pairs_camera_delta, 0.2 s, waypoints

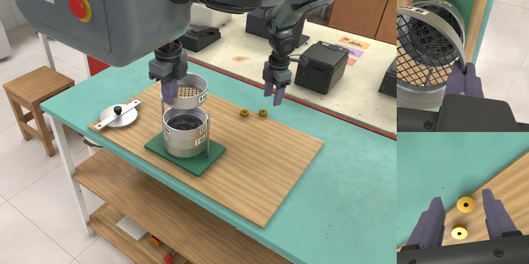R 258 -120 1254, -1 76 65, 40 60 -70, 50. L -75 -90 961, -1 77 64, -60 51 -62, 4. Base. Camera 791, 1 -77 -64

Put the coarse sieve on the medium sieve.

R: position x=+0 y=+0 z=+0 | L: position x=+0 y=+19 z=+15 rotation rx=+0.6 ry=+0.1 rz=-0.1 grip=-4
